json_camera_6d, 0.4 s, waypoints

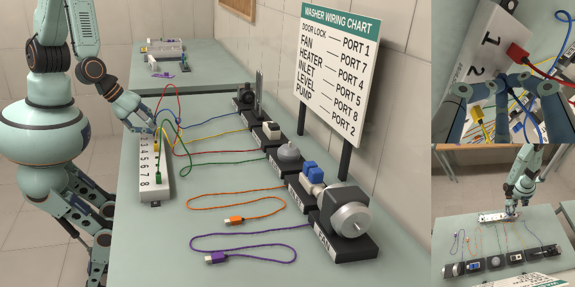R -202 -46 1143, 62 64 45, 76 -63 -15, 8, tips 0 -6 143, 14 6 145, -13 6 145. Base. Camera 536, 0 -90 -45
{"arm": {"position": [-0.202, -0.046, 1.143], "rotation": [-0.187, -0.436, 0.880, 0.764, -0.628, -0.149], "gripper": 0.008, "thumb": [0.000, -0.006, 0.143], "index": [0.014, 0.006, 0.145], "middle": [-0.013, 0.006, 0.145]}, "base": [0.000, 0.000, 0.000]}

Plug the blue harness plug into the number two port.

{"arm": {"position": [-0.201, -0.035, 1.148], "rotation": [-0.186, -0.436, 0.881, 0.764, -0.628, -0.149], "gripper": 0.004, "thumb": [0.000, -0.007, 0.143], "index": [-0.012, 0.001, 0.129], "middle": [0.013, 0.000, 0.129]}, "base": [0.000, 0.000, 0.000]}
